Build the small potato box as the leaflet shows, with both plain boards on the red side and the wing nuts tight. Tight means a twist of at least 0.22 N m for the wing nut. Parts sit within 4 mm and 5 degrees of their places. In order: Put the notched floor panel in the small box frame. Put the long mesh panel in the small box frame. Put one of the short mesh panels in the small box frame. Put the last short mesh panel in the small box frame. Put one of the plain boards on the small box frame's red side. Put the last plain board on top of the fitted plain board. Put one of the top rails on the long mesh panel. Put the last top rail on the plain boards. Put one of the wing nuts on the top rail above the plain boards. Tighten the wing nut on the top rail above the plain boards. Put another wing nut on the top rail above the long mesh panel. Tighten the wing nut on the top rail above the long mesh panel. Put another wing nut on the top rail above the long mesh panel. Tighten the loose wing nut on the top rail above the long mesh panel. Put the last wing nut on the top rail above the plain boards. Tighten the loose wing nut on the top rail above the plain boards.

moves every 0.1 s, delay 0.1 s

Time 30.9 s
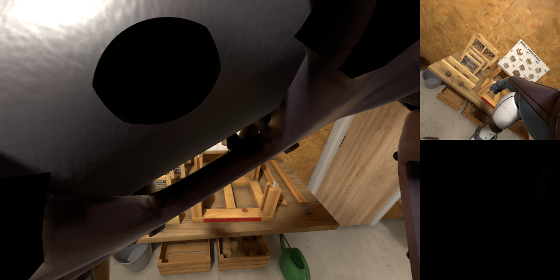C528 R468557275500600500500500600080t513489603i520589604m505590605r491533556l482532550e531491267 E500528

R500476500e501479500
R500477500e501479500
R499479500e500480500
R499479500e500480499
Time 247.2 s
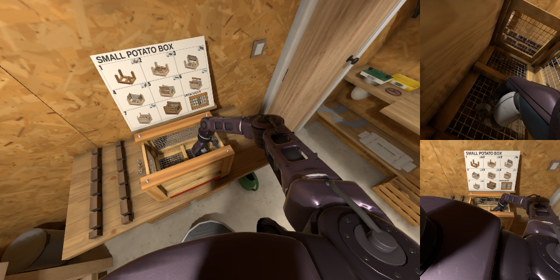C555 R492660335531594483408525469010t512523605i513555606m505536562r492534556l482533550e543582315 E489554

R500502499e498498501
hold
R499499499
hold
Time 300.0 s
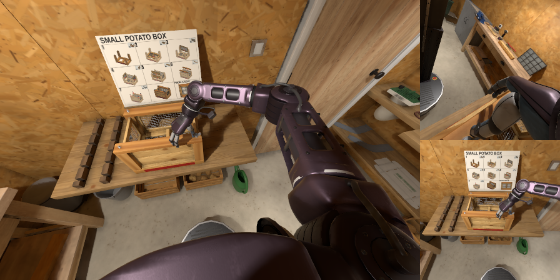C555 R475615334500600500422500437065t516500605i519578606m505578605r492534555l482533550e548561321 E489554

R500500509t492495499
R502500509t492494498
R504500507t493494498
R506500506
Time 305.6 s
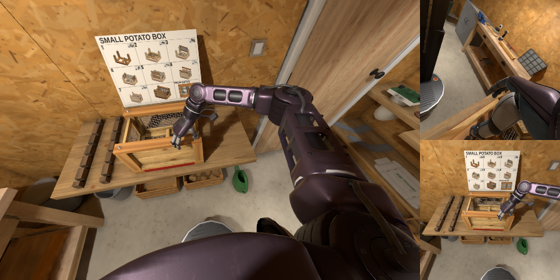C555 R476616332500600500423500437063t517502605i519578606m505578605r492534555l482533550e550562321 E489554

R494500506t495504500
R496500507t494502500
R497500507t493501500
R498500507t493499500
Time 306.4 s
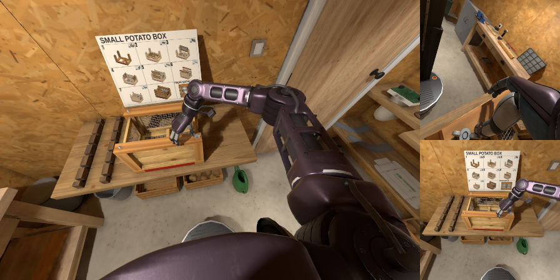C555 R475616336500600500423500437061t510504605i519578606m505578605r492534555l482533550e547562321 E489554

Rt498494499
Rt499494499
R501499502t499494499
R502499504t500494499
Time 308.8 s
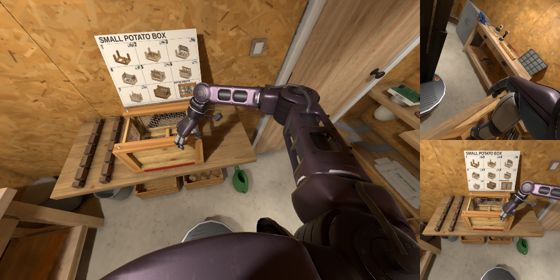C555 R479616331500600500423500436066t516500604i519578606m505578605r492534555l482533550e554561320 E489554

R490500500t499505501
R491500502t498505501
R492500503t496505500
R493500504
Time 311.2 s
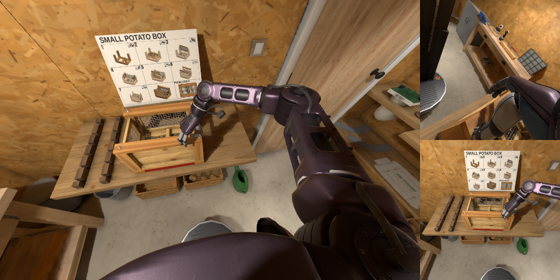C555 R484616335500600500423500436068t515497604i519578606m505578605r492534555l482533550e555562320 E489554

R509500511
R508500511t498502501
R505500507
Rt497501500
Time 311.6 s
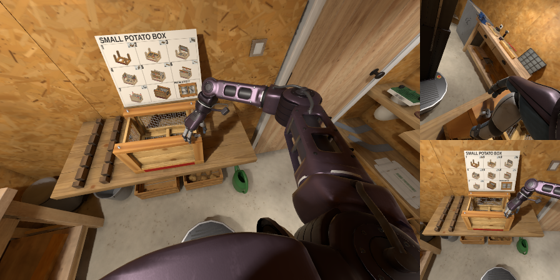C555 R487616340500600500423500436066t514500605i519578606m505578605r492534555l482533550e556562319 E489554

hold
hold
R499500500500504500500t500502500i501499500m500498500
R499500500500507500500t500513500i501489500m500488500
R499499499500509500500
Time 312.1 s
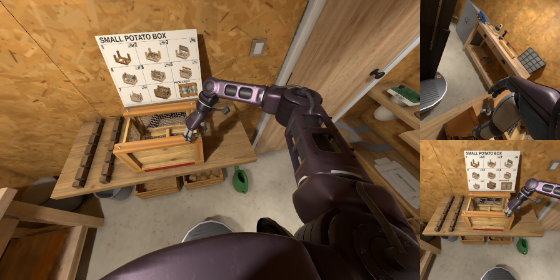C555 R487616340500600500419500441059t513504604i520575606m505575606r492534555l482533550e557562319 E489554

R499499498501510500500t500512500i500489500m500488500
R499499498501512500500t500511500i500489500m500488500
R498499498500517500500t500510500i500488500m500488500e513493497
R498500499500526500500t500509500i500494500m500494500
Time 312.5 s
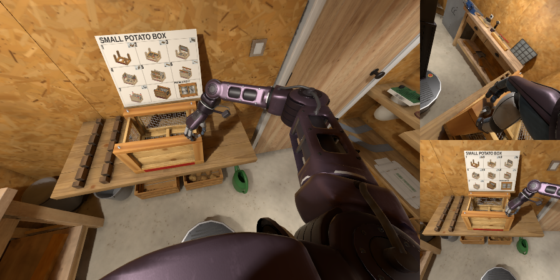C555 R487616340500600500409500458028t513519605i520560606m505559606r492534555l482533550e562561318 E489554

R498500499500534500500t500503500i500495500m500496500
R498500498500538500500t501506498i499496499m500495498
R498499499500538500500t502517495i498490497m499489496r500500498l501500498
R498499498500537500500t503527489i498486495m499484493e508490497
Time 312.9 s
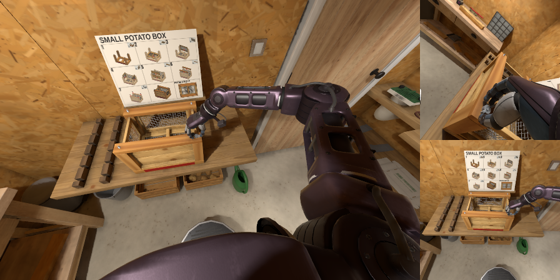C555 R486617340501600500400501504020t513523604i520554605m506556605r492534555l482533550e568555316 E489554

R498499498500537500500t503521491i499490496m499486493r500500497
R498499499500537501500t502514495i499493498m500489496l501500498e503518497
R497499499500538501500t501506498i500498500m500491497r500500498
R498499500500534500500t501502500i500501501m500494499r500500498l500500498
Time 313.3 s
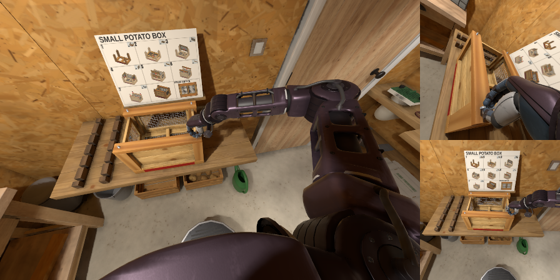C555 R486617340500600500417500556005t512531602i519545602m505553604r492534552l483533547e570559315 E489554

R498499501500520500500t503499501i501503502m500495499r500500498l500500498
Rt503497501i501505502m499496499r500500498
Rt504498501i501505502m499497499r500501498l500501499
Rt504498500m499498499r500501499
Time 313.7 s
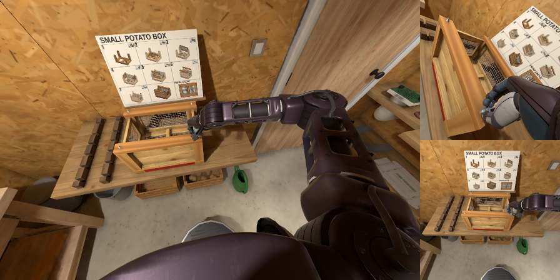C555 R485616340499600500433500574011t511527604i520549605m505552605r492534550l482533545e568561316 E489554

R500500499500502499500t503498500i500503500m500499499r500501501l500501501
R501501499500508499500t503498500l500500502
R501501500500513499500t502498501i500501500m500499500r500500503
R500500500500515499500l500499502
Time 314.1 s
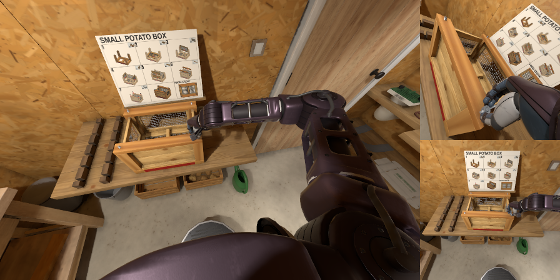C555 R486616340500600500440500580016t512524604i520552605m506554605r492534551l482534546e567562316 E489554

R500500500500515499500r500500502
R501501500500515500500t502500500r500500502l500499502
R501501500500515500500i500501500m499498499e490496504
R501501500500515499500e487489506
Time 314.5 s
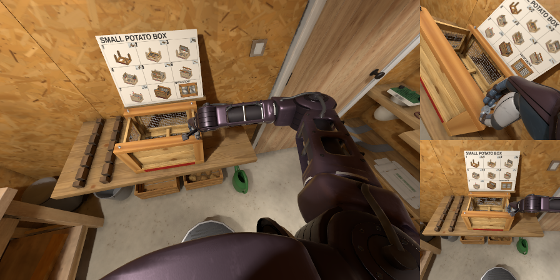C555 R485616340500600500459500591018t510522604i520552605m506554606r492534553l482533548e563563318 E489554

R501501500500515499500t502501500i500502500m499500499e486488506
R501501500500515499500e487490505
R502500501500516499500e485489505
R502500501500516500500t504504500m499498500e484485505
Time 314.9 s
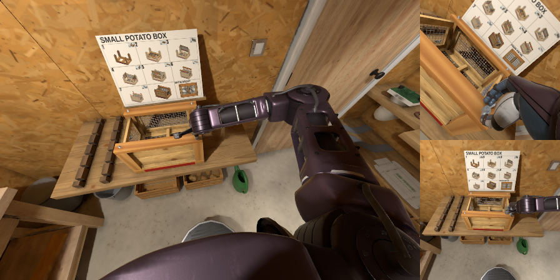C555 R485617341500600500480500598020t509522604i520554605m507556605r492534554l482533549e557558320 E489554

R502501501500515500500t504507499i500498500m498496499r500500499l501501499e482479505
R502501500500515499500r499500498l501501498e480475505
R502501501500514499500t505506499m498497499
R503501501500511499500t506504500i500501500r500500498l500500498
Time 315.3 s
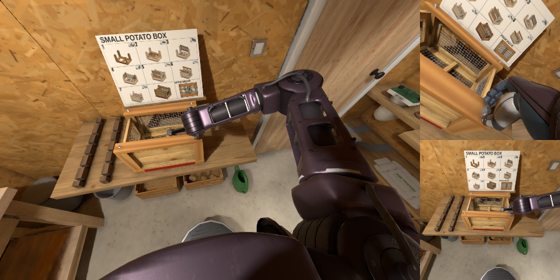C555 R485617341500600500501500600018t506523604i520552605m507555606r491534552l482534547e550551322 E489554

R503501500500508499500t507503500m499498499e488485501
R504501500500506499500e488486500
R504500500500506499500t507502500r500500501l500500501e493491500
R503500500500506499500e492493500
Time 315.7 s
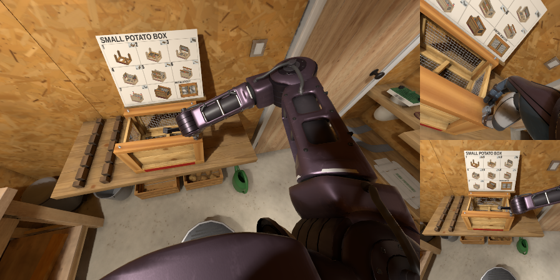C555 R485616341500600500508500600020t506522604i520553605m507556605r492534551l482533546e546544322 E489554

R503501500500507500500r500500502l500500502
R504500500500507500500t507504500e494495500
R504500500500506499500t507506500i500499500m498497499e494494500
R501500499500499500500r500500499l500500499e502502500
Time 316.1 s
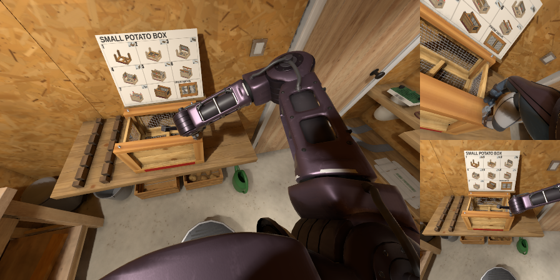C555 R485616341500600501517499599020t505522604i520553605m508556605r492534553l482533548e543543322 E489554

Rr500500498
Rt508506499l500500498
hold
hold
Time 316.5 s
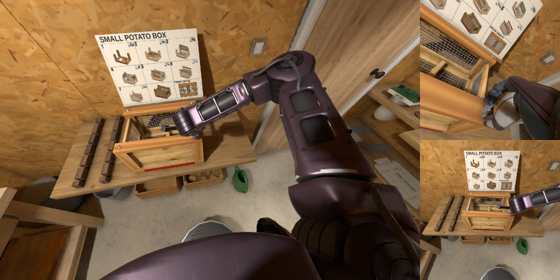C555 R485616341499600500514500599019t505523604i520553605m507556605r492534551l482533546e544543322 E489554

R503499500500491499500r500501499e503488498
R504497500500481499500t507500501i500505501m499502500r500500501l501500501
R504489499499478499500t506491501i500513501m500510500l501500503e518483496
R503483499500479499500t504486500i500517500m500515500e522487496
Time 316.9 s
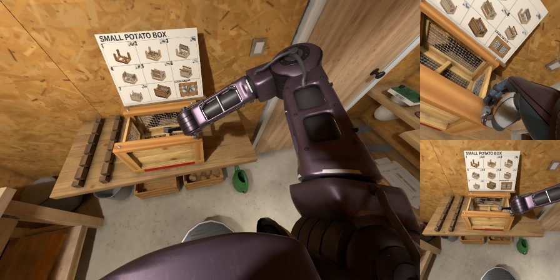C555 R486615341500600500495500600021t510522604i520555606m507557606r492534551l482533546e548538321 E489554

R501487498500487500500t502487500m499513499r500500502l500500503
Rm498507500
R498499499500499500500
Rr500500502
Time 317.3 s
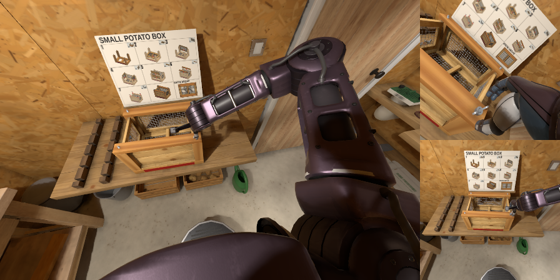C555 R486611341500600500480500598049t513509605i520570605m505571605r492534554l482533550e551537320 E489554

hold
Rt500498500i499503500m500495499
Rt500493501i497509501m499484491
Rt500486500i495514500m499469474
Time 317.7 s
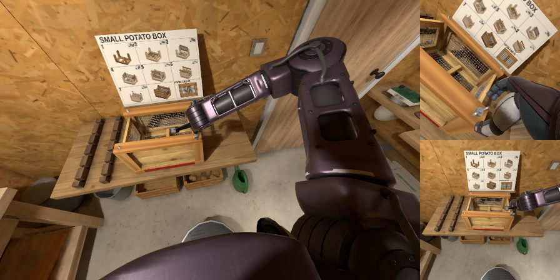C555 R486611341500600500479500598050t513507605i519572605m505568605r492534555l482533550e552537320 E489554

Rt500485499i495514499m500473466
Rt500489498i496509498m501483468
Rm500495485
Rm501498494
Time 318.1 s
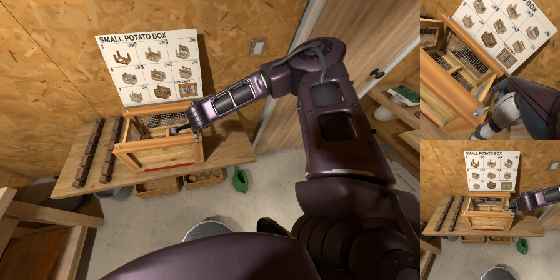C555 R486611341500600500480500598059t513491604i514588604m505537568r492534555l482533550e552537320 E489554

Rm500500496
R497498499t500505501i499495501
R491493504502501503500t500511501i499488501
R483489510504501507500t500514501i500487501
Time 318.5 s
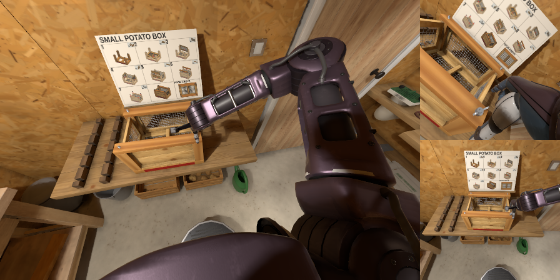C555 R484610342498600501480498598052t513495604i513582605m505537562r492534555l482533550e551537320 E489554

R472489517507502512500t500512500i500488500
R464491523510502515500t500511500i500489500
R464494524510502515500t500512500i500488500e485516504
R468496520509502513500t500505500i500496500e485514503
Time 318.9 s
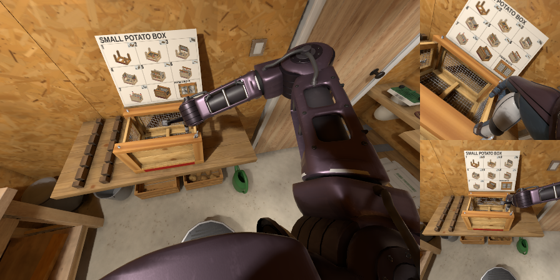C555 R470606352479597513484483597029t513510605i513567605m505537562r492534555l482533550e546542321 E489554

R476496514507501510500t501516498i502485498m500500498r500500498l500500498
R484497509505501507500t500502500i500497500m501500500r499500500l500499500
R491499504t500502500m500500501
R497499501501500502500r500500501l500500501
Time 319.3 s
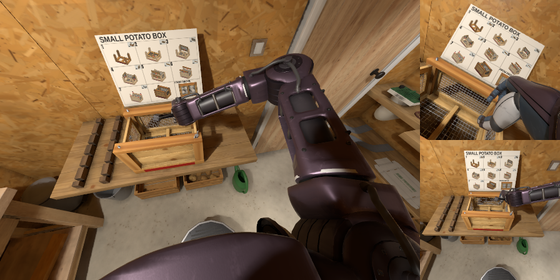C555 R463605357470593521488475596018t513517604i513560605m505537562r491534555l482532550e542546322 E489554

hold
hold
hold
R499495498e499494500
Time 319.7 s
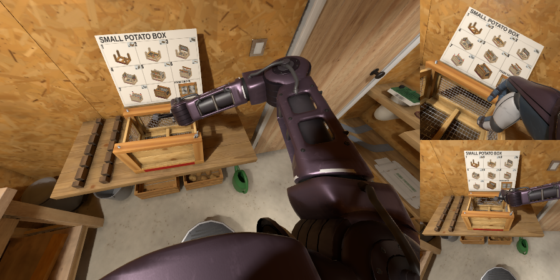C555 R463605357469593521488475596020t513517604i513562605m505537563r492534555l482533550e542546322 E489554

R499487498e499486500
R499479498e499480500
R499475498e500477500
R499475498e500476500
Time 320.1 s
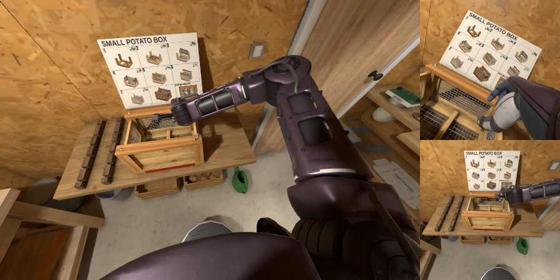C555 R463604357469593521488475596020t513517604i513562605m505537563r492534555l482533550e543544322 E489554

R499479499e499479500
R499487499e499486500
hold
hold
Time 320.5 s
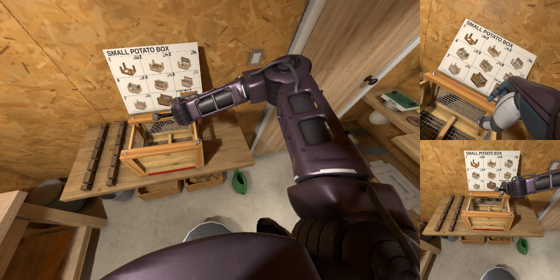C555 R463604357469593521488475596020t513517604i513562605m505537563r492534555l482533550e542545322 E489554

hold
hold
hold
B502504504
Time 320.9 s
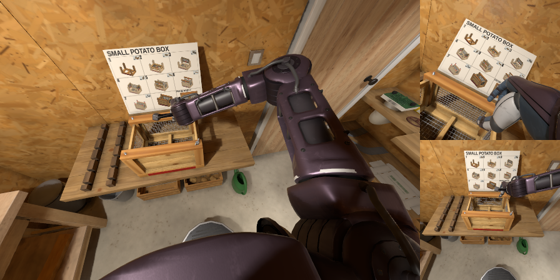C555 R463604357469593521488475596020t513517604i513562605m505537563r492534555l482533550e542545322 E489554

B507514513
B513526524
B519536534
B523545542
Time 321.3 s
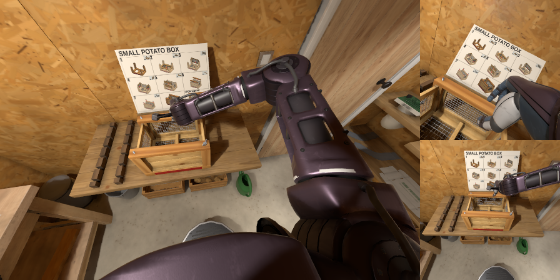C555 R461604357468593521488474596020t513517604i513562605m505537563r492534555l482533550e539545323 E489554

B526552547
B527555551
B527556553
B526554550
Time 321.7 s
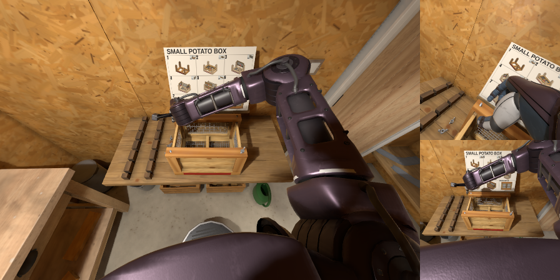C555 R463604356469593520488475596020t513517604i513562605m505537563r492534555l482533550e548545319 E489554

B525551546
B522544541
B518535534
B513525524
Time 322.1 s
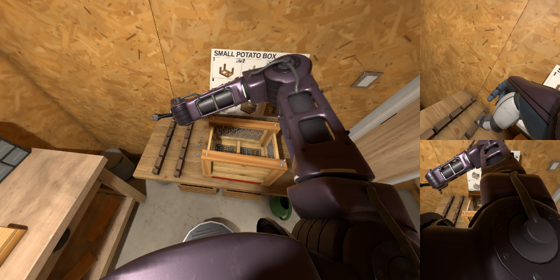C555 R463604356469593521488475596020t513517604i513562605m505537563r492534555l482533550e547545320 E489554

B507513512
hold
hold
hold
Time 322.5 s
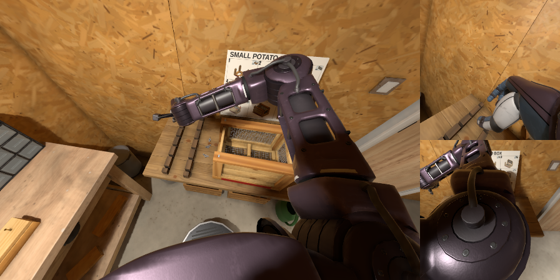C555 R463604357469593521488474596020t513517604i513562605m505537563r492534555l482533550e542545322 E489554

hold
hold
hold
hold
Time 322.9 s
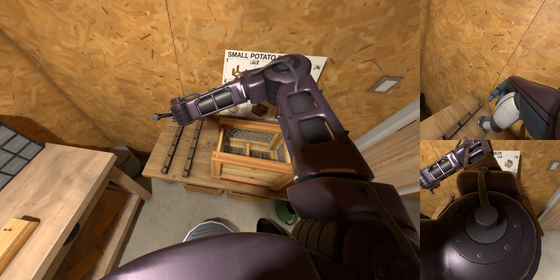C555 R463604357469593521488475596020t513517604i513562605m505537563r492534555l482533550e543545322 E489554

hold
R510511499498503497500
R520524500495505493500
R530535501493507490500e506508500
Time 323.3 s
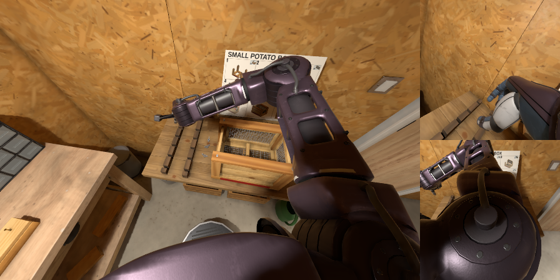C555 R469611357476596517491480598020t513517604i513562605m505537563r492534555l482533550e543547322 E489554

R537544501491510488500e505511500
R538546501491511487500e502515501
R537548500490511487500e498520500
R532552499491513487500e493527499
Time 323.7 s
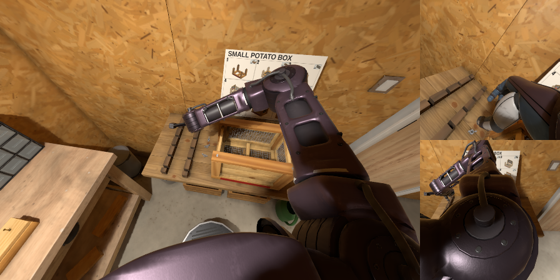C555 R484629358494600507503493600020t513517604i513562605m505537563r492534555l482533550e544553322 E489554

R525555498491515488500e483532498
R517558496492517489500e475538495
R510559494494518490500e468543491
R504555493495518491500e464544486
